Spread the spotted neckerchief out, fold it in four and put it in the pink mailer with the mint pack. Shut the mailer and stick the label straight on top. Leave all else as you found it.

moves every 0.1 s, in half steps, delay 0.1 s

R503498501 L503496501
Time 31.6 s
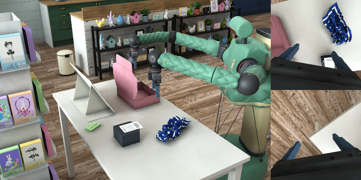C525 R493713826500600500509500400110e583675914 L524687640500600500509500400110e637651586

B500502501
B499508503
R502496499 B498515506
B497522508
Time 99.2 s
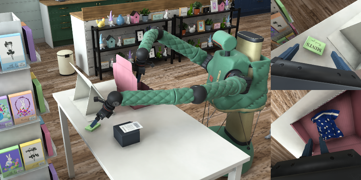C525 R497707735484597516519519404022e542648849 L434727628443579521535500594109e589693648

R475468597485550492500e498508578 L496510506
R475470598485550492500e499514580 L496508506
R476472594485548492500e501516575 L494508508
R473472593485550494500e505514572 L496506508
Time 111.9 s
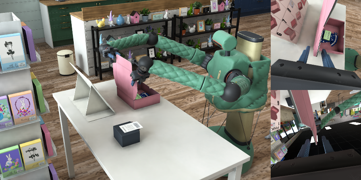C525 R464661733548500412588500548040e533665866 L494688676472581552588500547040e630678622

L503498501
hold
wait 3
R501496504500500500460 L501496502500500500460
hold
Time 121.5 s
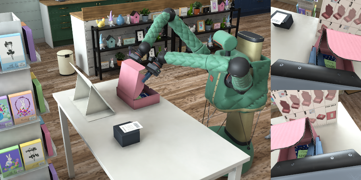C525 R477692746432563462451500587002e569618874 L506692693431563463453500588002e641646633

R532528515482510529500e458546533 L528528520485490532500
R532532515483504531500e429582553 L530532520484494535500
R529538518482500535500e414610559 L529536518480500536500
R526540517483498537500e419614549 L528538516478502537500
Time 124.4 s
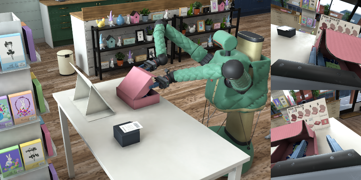C525 R499701770415525454453501588070e558649914 L516706700414514451450498586002e634650634

R463448502521500462500
R467446483521500462500e505458458
R468442479521502462500e475496456
R466446480522502459500e451518446
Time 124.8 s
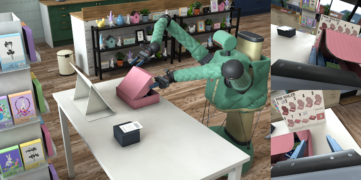C525 R490691773426553459452500588070e566638914 L516706700414514451450498586002e634650634

R466446467524500452500e441518420
R469456451526500450500e443504388
R484484425523498455500e445498364
R496516409519498462500e448502359
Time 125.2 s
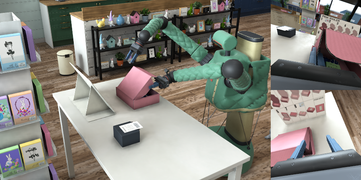C525 R482681765449581472453500588070e556640898 L516706700414514450450498586002e633650634

R499534401519500467500
R499538406517502469500
R498538404517500469500
R499536406515500470500
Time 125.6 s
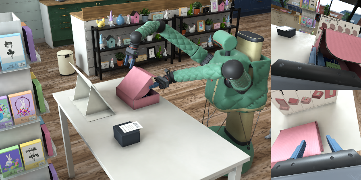C525 R481687744474595485452500588070e547640868 L516706700414514451450498587002e633650634

R501540407514500472500
R503546417513500477500
R506560435509500482500
R509568455505500490500e485548427
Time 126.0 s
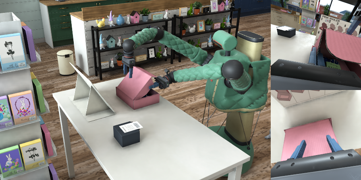C525 R481696724495600497452500588070e542649839 L516706700414514451450498587002e633650634

R508558474
R508542480502500499500
R505524490
hold
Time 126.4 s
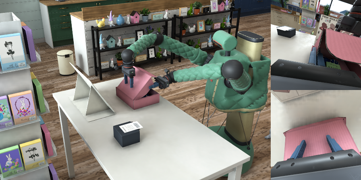C525 R483709716500600500452500588070e540655829 L516706700414514450450498586002e633650634

hold
hold
L501496502502500499540
R503504501 L501496502502500499540
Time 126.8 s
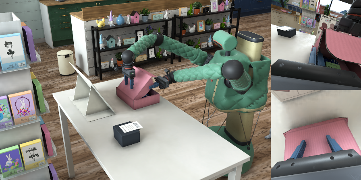C525 R483710715500600501452499588070e540656829 L516706700414514451450498586002e633650634

L501496502501500502540
L501496502501500502538
hold
hold
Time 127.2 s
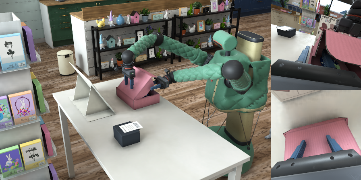C525 R483710715500600501452499588070e540656828 L516706699414514451450497586050e633650634

L506496504
R501502502 L528494516
R499502503 L555488533e503494503
L576484545e505484509
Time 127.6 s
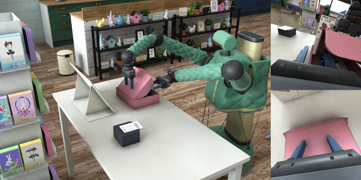C525 R483710715500600501452499588070e540656828 L518706701414514451450497586050e634650633

R499500503 L582482551499500498500e504480511
L575478556501500496500e499476517
R499500503497498499500 L560472562504500492500e492470526
L521462571509500482500e483464537
